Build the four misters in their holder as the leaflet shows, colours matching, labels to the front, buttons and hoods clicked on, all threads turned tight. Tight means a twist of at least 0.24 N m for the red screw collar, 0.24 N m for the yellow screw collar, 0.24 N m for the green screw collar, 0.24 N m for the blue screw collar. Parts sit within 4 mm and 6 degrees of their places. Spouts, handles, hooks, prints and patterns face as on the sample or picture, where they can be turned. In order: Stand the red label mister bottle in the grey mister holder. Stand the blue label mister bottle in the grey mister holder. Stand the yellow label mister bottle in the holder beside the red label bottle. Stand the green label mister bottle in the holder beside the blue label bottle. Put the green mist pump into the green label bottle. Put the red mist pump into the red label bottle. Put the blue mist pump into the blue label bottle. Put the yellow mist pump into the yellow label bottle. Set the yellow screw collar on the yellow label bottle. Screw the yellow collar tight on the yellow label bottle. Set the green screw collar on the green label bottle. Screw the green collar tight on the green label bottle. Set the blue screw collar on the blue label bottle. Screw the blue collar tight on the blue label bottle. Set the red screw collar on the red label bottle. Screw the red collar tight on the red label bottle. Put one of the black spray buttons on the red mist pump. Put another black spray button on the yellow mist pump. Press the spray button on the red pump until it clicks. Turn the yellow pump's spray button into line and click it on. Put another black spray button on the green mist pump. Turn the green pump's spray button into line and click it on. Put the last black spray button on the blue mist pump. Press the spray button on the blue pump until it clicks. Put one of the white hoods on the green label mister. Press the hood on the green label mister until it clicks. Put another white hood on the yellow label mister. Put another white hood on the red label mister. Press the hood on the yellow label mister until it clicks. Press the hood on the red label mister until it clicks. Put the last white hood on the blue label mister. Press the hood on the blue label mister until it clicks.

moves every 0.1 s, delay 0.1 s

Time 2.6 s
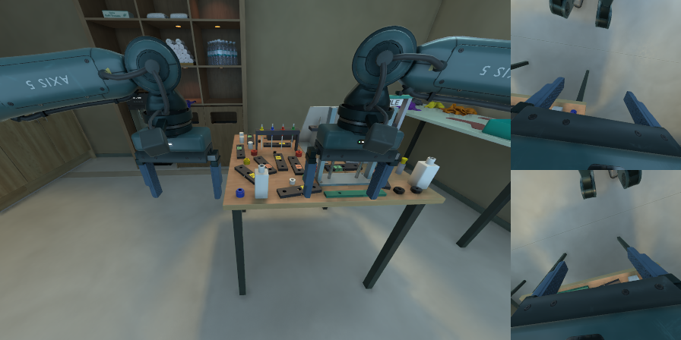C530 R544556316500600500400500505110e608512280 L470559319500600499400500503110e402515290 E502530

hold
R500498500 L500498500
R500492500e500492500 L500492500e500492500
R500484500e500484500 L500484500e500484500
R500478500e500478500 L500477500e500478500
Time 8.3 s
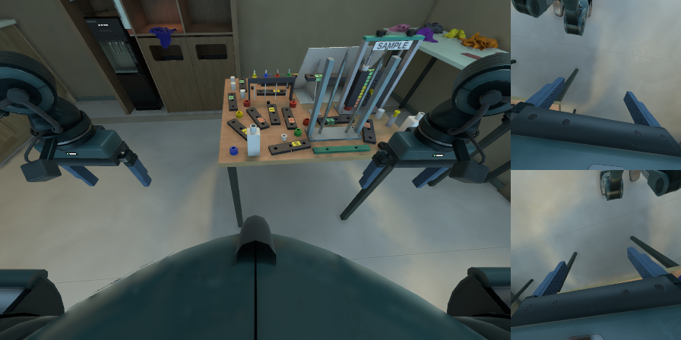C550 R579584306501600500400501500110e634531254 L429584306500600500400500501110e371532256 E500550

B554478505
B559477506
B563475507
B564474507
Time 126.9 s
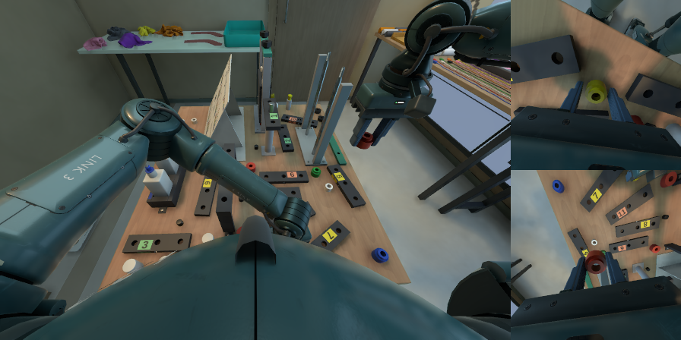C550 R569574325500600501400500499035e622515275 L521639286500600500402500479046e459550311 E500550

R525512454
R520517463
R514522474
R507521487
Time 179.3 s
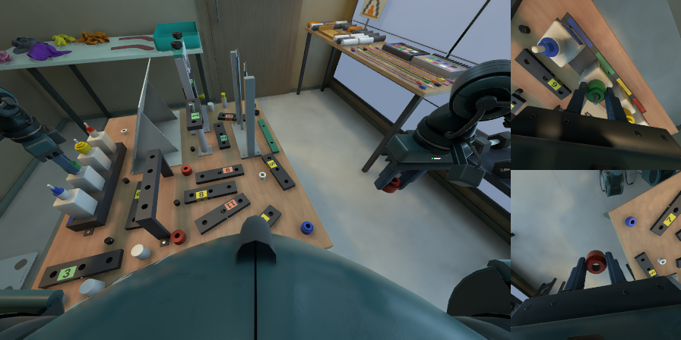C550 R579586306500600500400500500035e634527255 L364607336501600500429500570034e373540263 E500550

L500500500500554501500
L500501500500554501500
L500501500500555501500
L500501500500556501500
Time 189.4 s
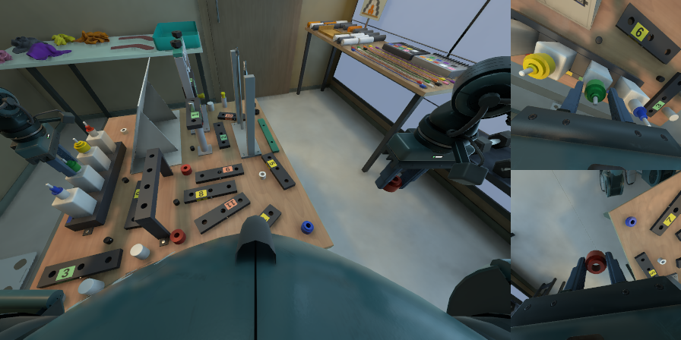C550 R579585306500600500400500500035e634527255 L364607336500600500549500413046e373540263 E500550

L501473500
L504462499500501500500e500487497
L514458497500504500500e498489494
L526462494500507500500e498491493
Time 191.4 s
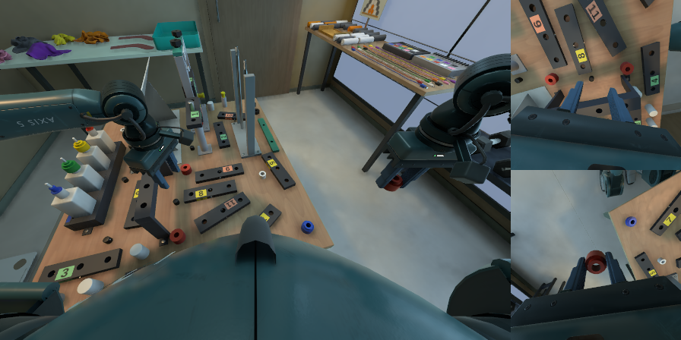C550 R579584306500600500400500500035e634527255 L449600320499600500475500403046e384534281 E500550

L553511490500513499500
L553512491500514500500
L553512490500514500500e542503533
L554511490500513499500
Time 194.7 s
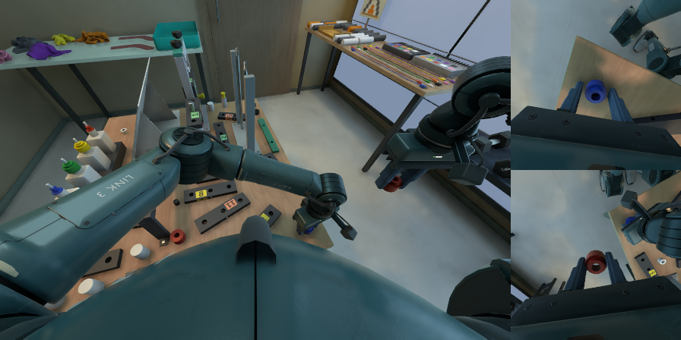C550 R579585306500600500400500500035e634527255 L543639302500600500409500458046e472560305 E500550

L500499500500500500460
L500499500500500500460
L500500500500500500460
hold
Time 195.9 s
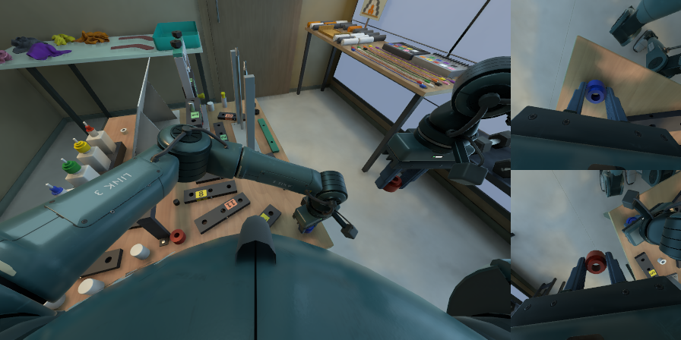C550 R579585306500600500400500500035e634527255 L543637302500600500409500458034e471558306 E500550

L462475502
L454477501
L449478501
L449479502
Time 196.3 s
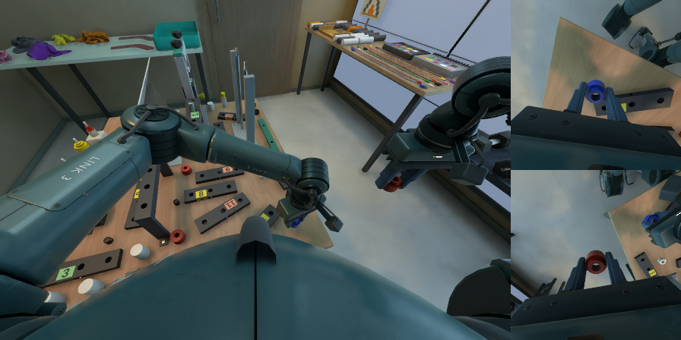C550 R579585306500600500400500500035e634527255 L529627302501600500409501458034e457551311 E500550

L448479503
L449480502
L449479502500500501500
Re500499500 L448479503e449479488
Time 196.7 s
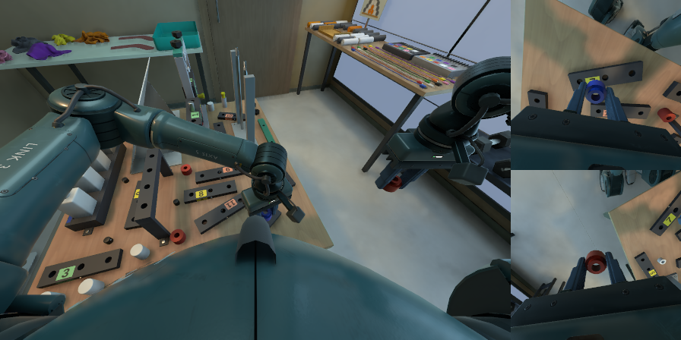C550 R579585306500600500400500500035e634527255 L507618303501600500409501458034e435544312 E500550

L448479503
L448479502
L449479502
L450479501
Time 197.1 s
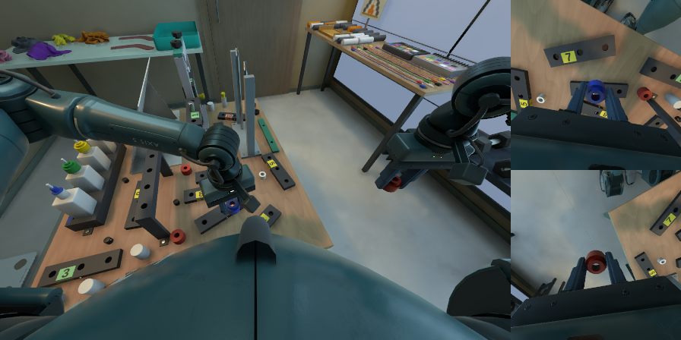C550 R579585306500600500400500500035e634527255 L486609304500600500409501458034e412536305 E500550

L449479502
L449479502
L448479502e458491456
L448479502
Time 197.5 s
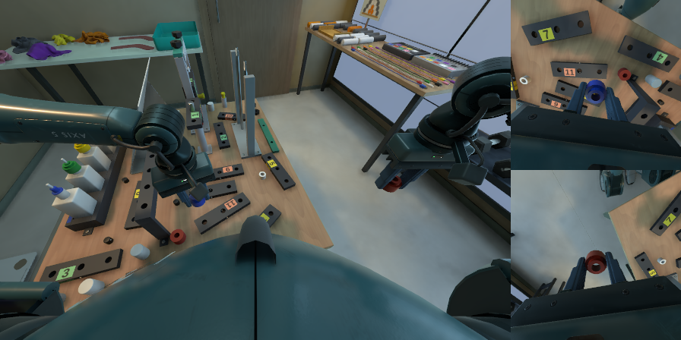C550 R579585306500600500400500500035e634527255 L465600305501600500409501458034e392532290 E500550

L448479502
L449479502
L452480502
L457482501
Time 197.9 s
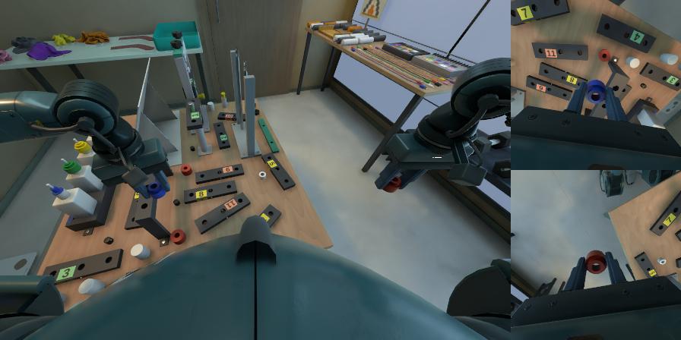C550 R579585306500600500400500500035e634527255 L443591306501600500409501458034e377532270 E500550

L469487501
L481492502
L491496501
hold
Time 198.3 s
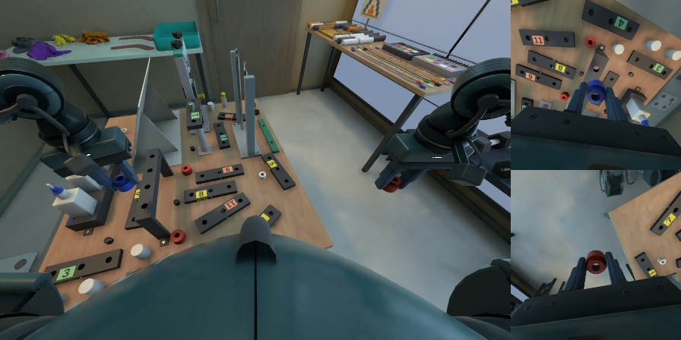C550 R579585306500600500400500500035e634527255 L429586306501600500409501458034e372534258 E500550

hold
hold
B500503503
B500509511
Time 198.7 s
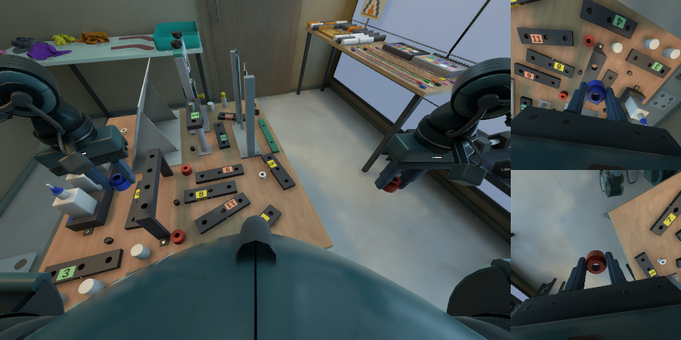C550 R579585306500600500400500500035e634527255 L429585306500600500409500458034e372534257 E500550

B501517523
B501525532
B501528536
B501527534
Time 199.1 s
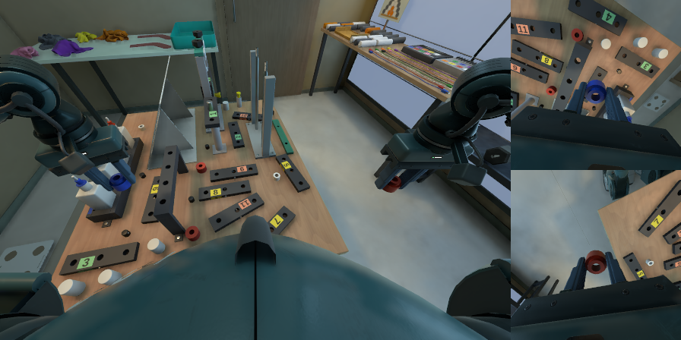C550 R579585306500600500400500500035e636527253 L429585306500600500409500458034e374534259 E500550

B501521527
B500513516
hold
hold
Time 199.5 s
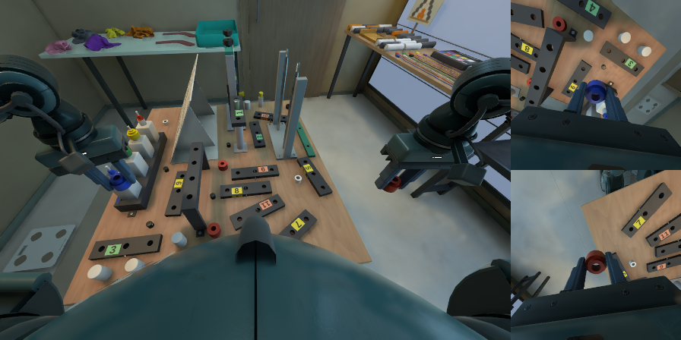C550 R579585305500600500400500500035e635527255 L429585306501600500409501458034e373534257 E500550

hold
hold
hold
hold
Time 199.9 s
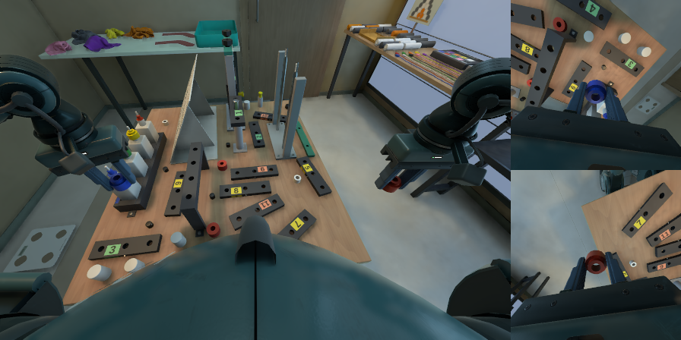C550 R579585306500600500400500500035e634527255 L429585306500600500409500458034e372534257 E500550

hold
L496500503500497500500
L490501507500494500500
L484502513500489500500
L479502516500485500500
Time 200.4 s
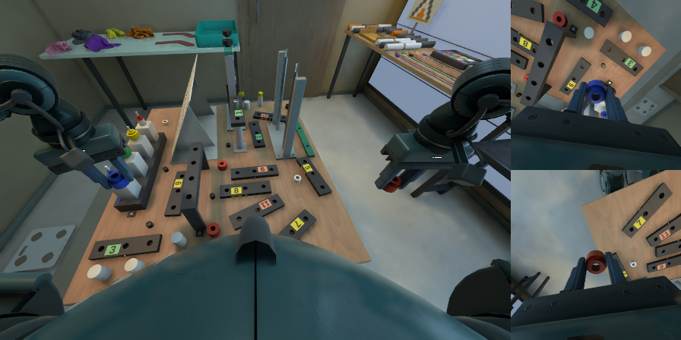C550 R579585306500600500400500500035e634527255 L426586308500600500412500452034e372534257 E500550

L476502518500483500500
L475502519500483500500
L476502519500483500500
L477502519500483500500
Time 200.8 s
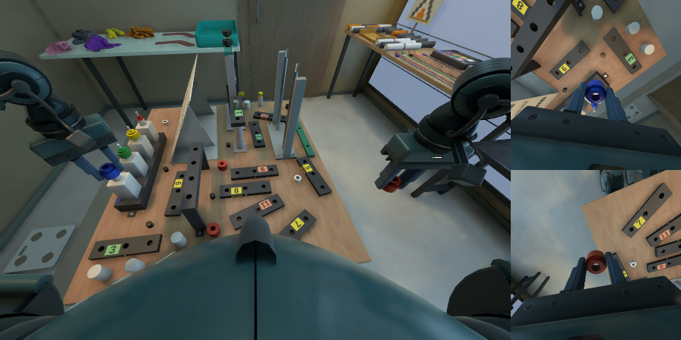C550 R579585306500600500400500500035e634527255 L416587316500600500426500432034e371535256 E500550

L477502519501483500500
L476502519501483500500
L476503518500483500500
L476503518500483500500
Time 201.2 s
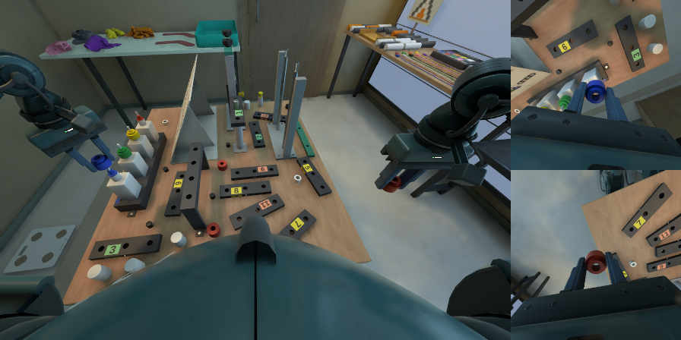C550 R579585306500600500400500500035e634527255 L406588324500600500445500416034e372535257 E500550

L481502514500487500500
L487501510500491500500
L494501505
hold
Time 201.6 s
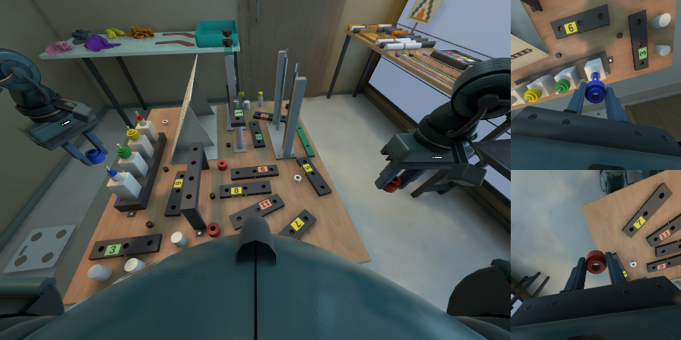C550 R579585306500600500400500500035e634527255 L399588330500600500461500408034e372535259 E500550

hold
hold
hold
L501506499501500502500
L502512499502500504500
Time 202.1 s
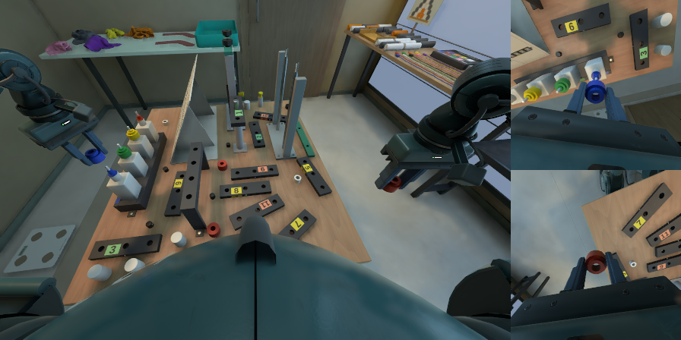C550 R579585306500600500400500500035e634527255 L399589330500600500461500408034e372535259 E500550

L501521500502499504500
L500525501501500503500
L500524500501500502500e501502502
L501518500501500502500e500499500
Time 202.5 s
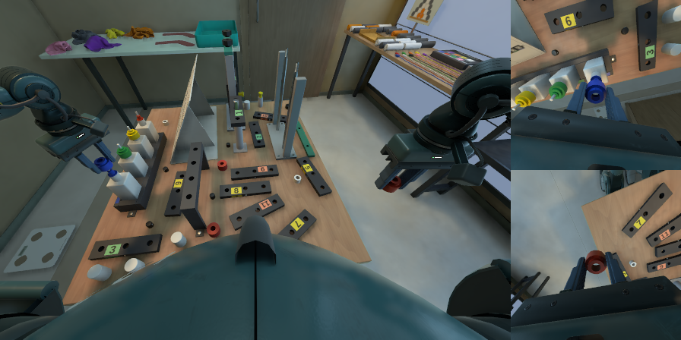C550 R579585306500600500400500500035e634527255 L399598329495600502461500408034e372537259 E500550

L502512500502500503500
L503509500502497504500
L502507499503481502500
L501506499504463500500
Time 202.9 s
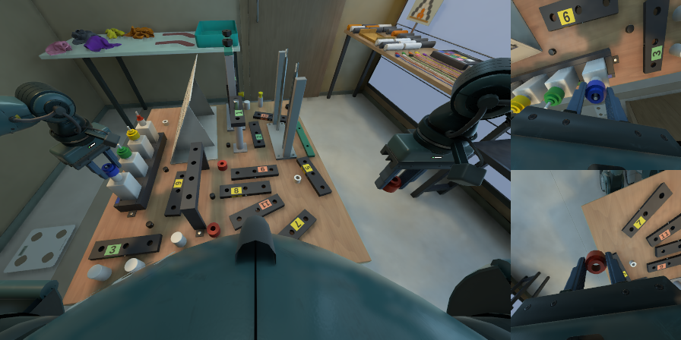C550 R579585306500600500400500500035e634527255 L400603329490599504465501406034e372537260 E500550

L499504499505454498500
L499502500505452497500
L499502500505452497500
L498502500505452497500
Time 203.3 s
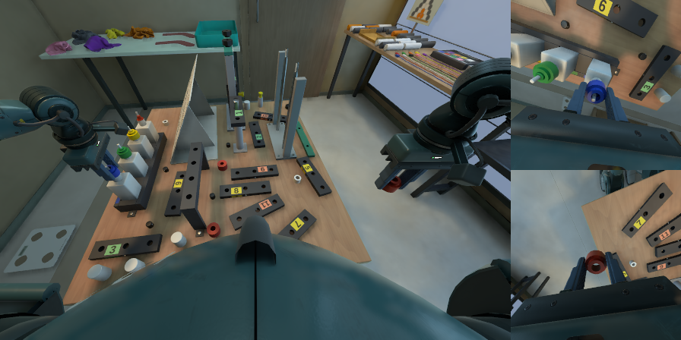C550 R579585306500600500400500500035e634527255 L400604329490599505529508405034e372538260 E500550

L498502500505452497500
L499502501505452497500e501497500
L499503501504452497500
L498502501505452497500
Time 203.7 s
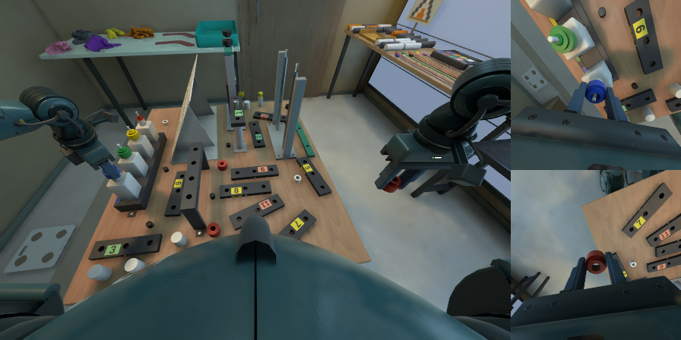C550 R579585306500600500400500500035e634527255 L399604329489599505584512446034e372538260 E500550

L498502501505452497500
L498502500504455497500
L499503500501471495500
L500503500498489493500
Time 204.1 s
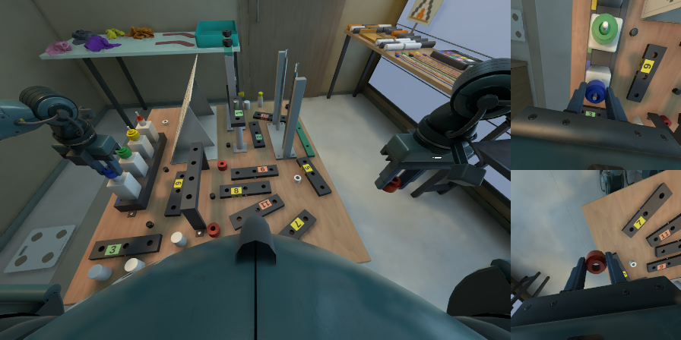C550 R579586306500600500400500500035e634527255 L399605330490599504599509508034e372538260 E500550

L501503500498498493500
L502504500498500494500
hold
hold
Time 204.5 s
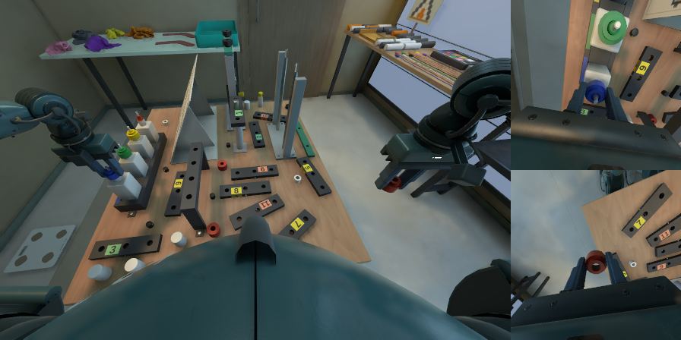C550 R579585306500600500400500500035e634527255 L399606330499600500599501513034e372539260 E500550

L501502500
hold
L501502500501497499500
L501502500501478499500
L501501500501458499500
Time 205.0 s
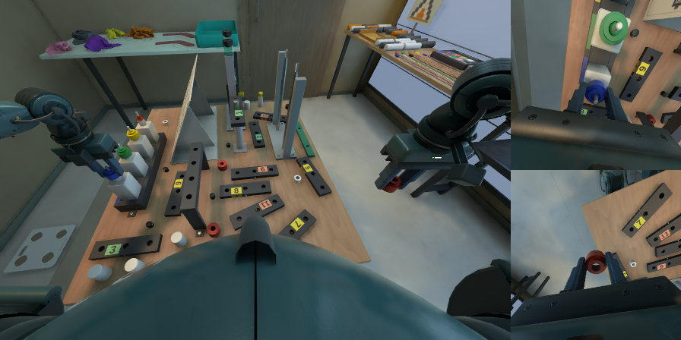C550 R579586306500600500400500500035e634527255 L399606330499600500598501518034e372539261 E500550

Re500501500 L502501501501445498500e500498500
L502501499500438498500
L503501499500438498500
L502501500500438498500
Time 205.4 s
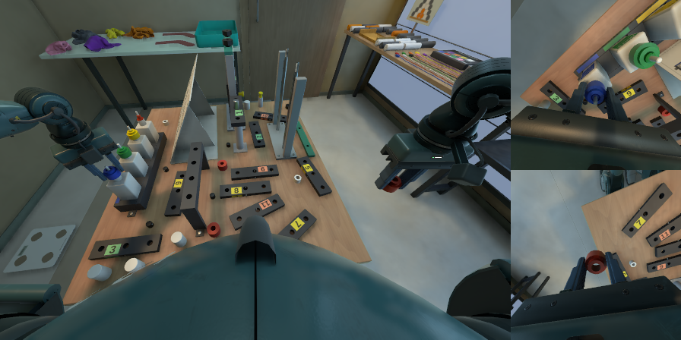C550 R579585306500600500400500500035e634527255 L399606330499600501564500577036e373538260 E500550

L503501500501437497500
L502500501501437498500
L502500501501437498500e501498499
L500500502501445498500
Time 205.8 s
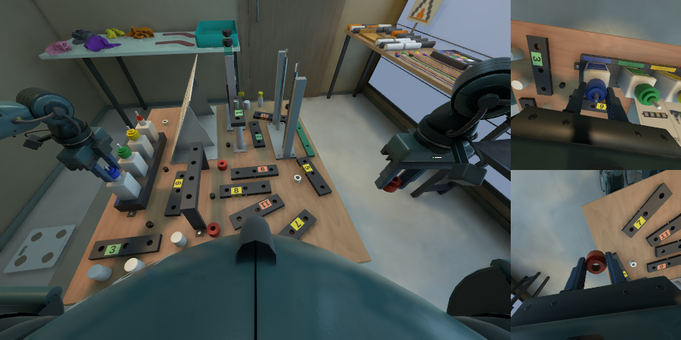C550 R579585306500600500400500500035e634527255 L399606329498600499487500599035e373539261 E500550

L500500501502482499500
L499500501501521500500
L500500500501546500500
L500500501501554501500
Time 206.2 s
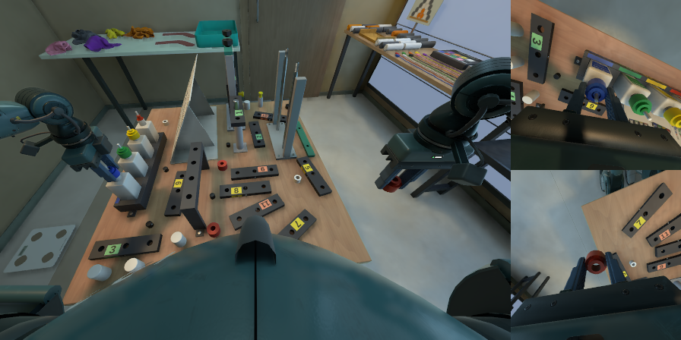C550 R579585306500600500400500500035e634527255 L399606329500600500481500598035e373539261 E500550

L500500501501555501500
L500500501501553501500e501498500
L500500501501553501500
L500501501501553501500
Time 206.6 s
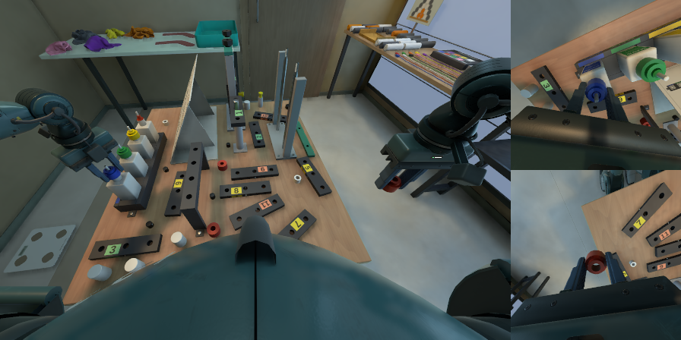C550 R579586306500600500400500500035e634527255 L399606329500600499555501584035e373539261 E500550

L500501501501554501500
L500501501501554500500
Re500501500 L500500501502554500500e499498498
L500500501502554500500
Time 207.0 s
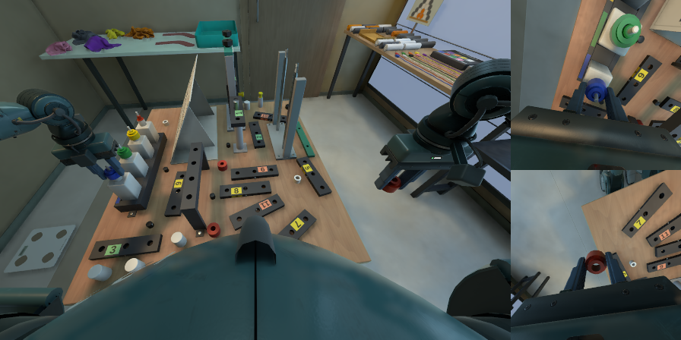C550 R579586306500600500400500500035e634527255 L399606329500600499598500521035e373539261 E500550

L500500502501554501500
L500500502501554501500
L500500502501553500500
L501500501502554500500
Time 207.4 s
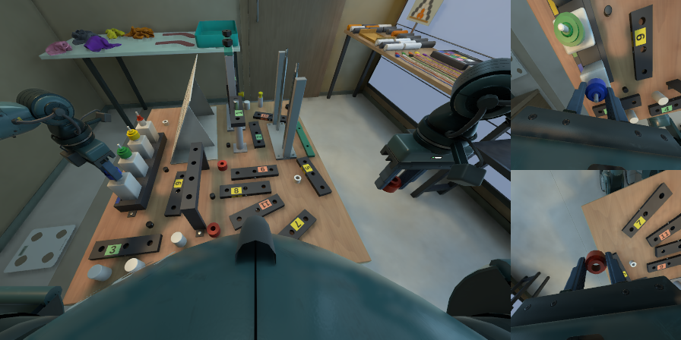C550 R579586306500600500400500500035e634527255 L399606329499600499585500447035e373539261 E500550

L501501501502554500500
Re500501500 L501501501501554500500e500497499
L501501502501554500500
L502501501501554500500
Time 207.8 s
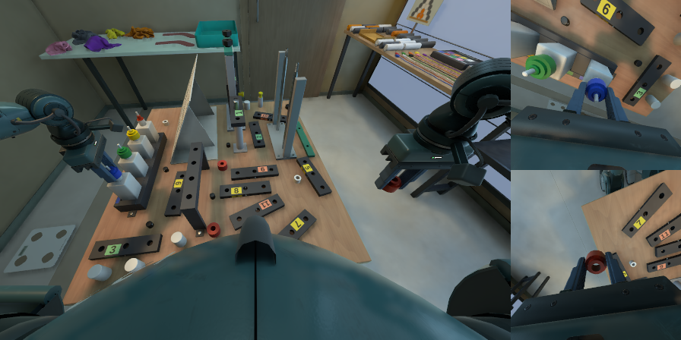C550 R579585306500600500400500500035e634527255 L399606329499600500524500403035e372539260 E500550

L502501501501553500500
L501501501500554499500
L501501500500554499500
L502501500500554500500
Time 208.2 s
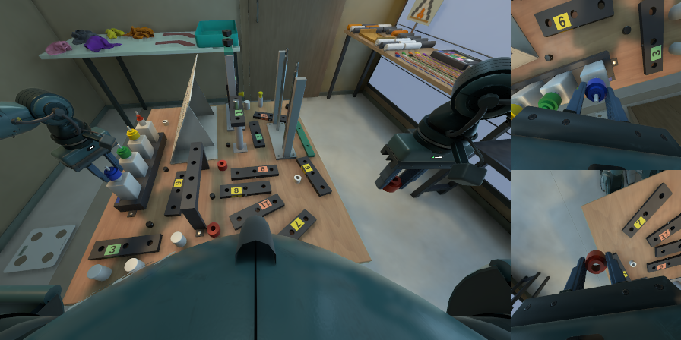C550 R579585306500600500400500500035e634527255 L399606329499600500450500414035e373539261 E500550

L502501500500554500500e501498499
L501501500500554500500
L501500500500554500500
L501500499500550500511
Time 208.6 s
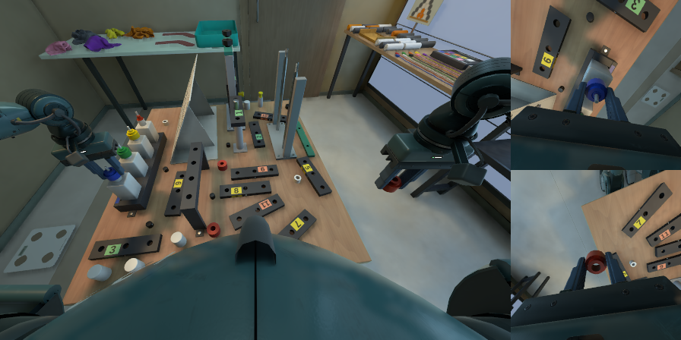C550 R579585306500600500400500500035e634527255 L399606329499600501403499474035e372538260 E500550

L500500499500532500500
L500500500
L500500501500502500500
L500500500500496500500
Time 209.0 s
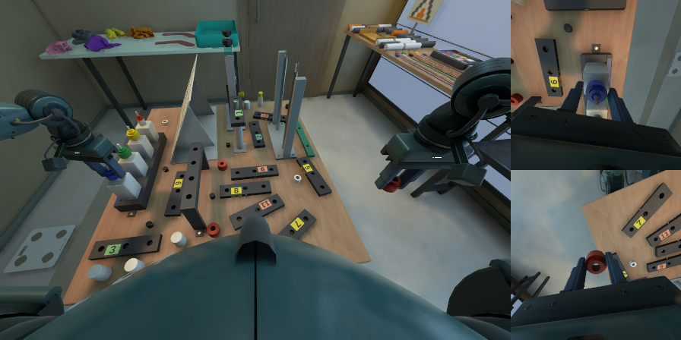C550 R579585306500600500400500500035e634527255 L399606329500600501401500512046e372539260 E500550

L500500500500478500500
L500500500500458499500
L500500500500447499500e501498500
L499500500500445499500
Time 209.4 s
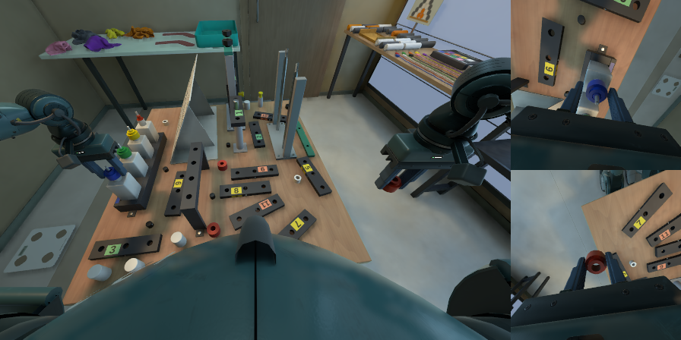C550 R579585306500600500400500500035e634527255 L399606329500600501404500472046e372539260 E500550

L500500500500445499500
L500501500500444499500
L500501500500444499500
Re500501500 L500500500500445499500e500497500
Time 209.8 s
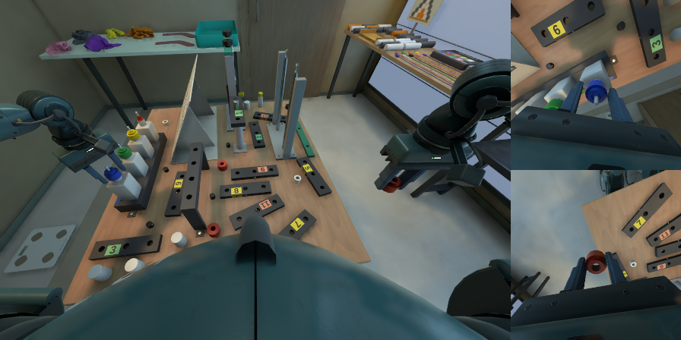C550 R579586306500600500400500500035e634527255 L399607329500600500453500412046e372539260 E500550

L500499500500445499500
L500499500501444499500
L500500500500444499500
L500501500500445499500
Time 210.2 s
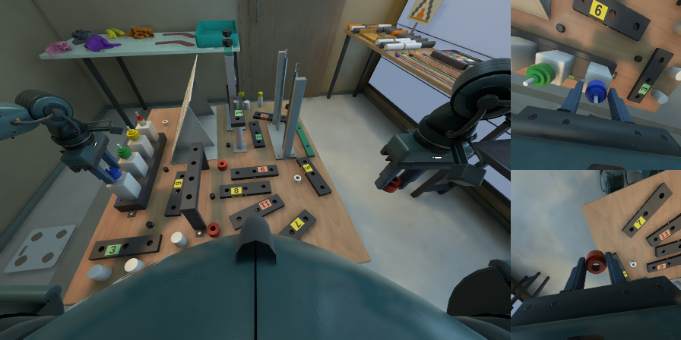C550 R579586306500600500400500500035e634527255 L399607329500600501530501405046e372539260 E500550

L500500500500445499500
L500500499500445499500
L500500500500445500500e501498500
L500500500500445500500
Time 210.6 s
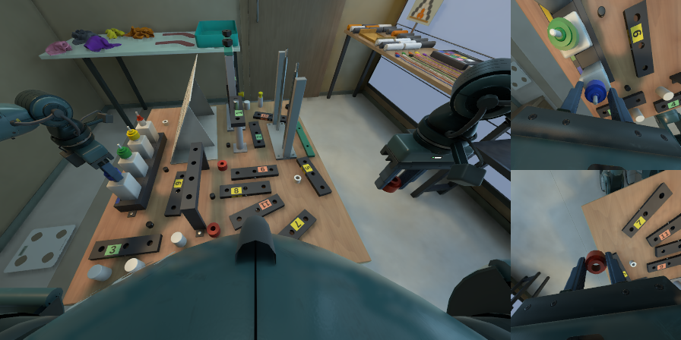C550 R579586306500600500400500500035e634527255 L399607329500600501589500455046e372539260 E500550

L500500501500445499500
L500500500500445499500
L500500500500445499500
Re500500499 L500500499500445499500e500497500
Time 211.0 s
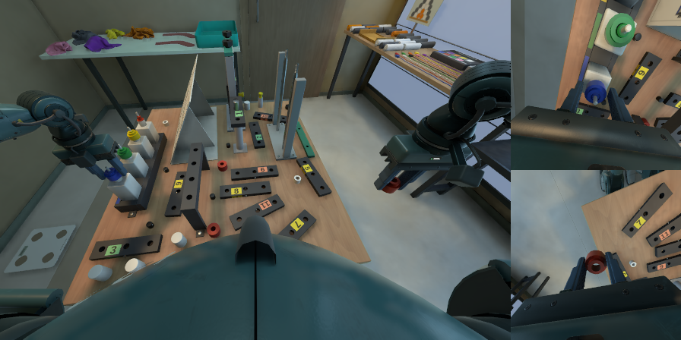C550 R579586306500600500400500500035e634527255 L399607329500600501595500533046e372540260 E500550

L500500500500445499500
L500499501500445500500
L500500500500445499500
L500500500500444499500
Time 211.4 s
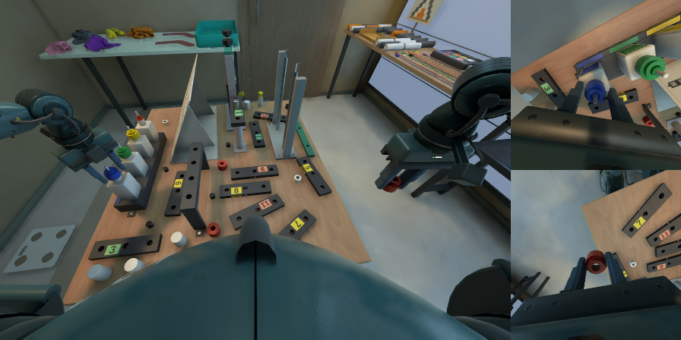C550 R579585306500600500400500500035e634526255 L399606329500600500543500590046e372538260 E500550

L500500499500444499500
L500500500500446500500
L500501500500445499500e501498500
L500500500500449499500
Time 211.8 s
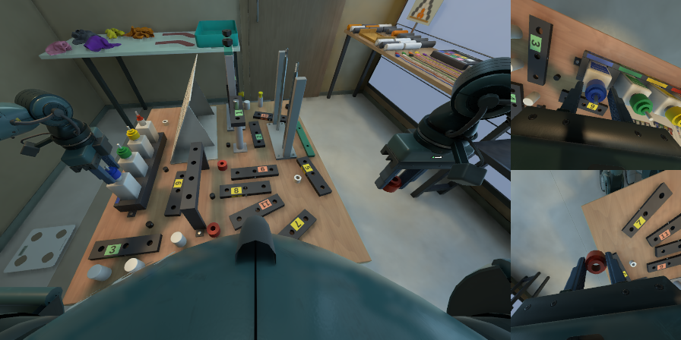C550 R579585306500600500400500500035e634527255 L399606329500600501466499594046e372539260 E500550

L500500500500466500500
L500500500500487500500
hold
hold
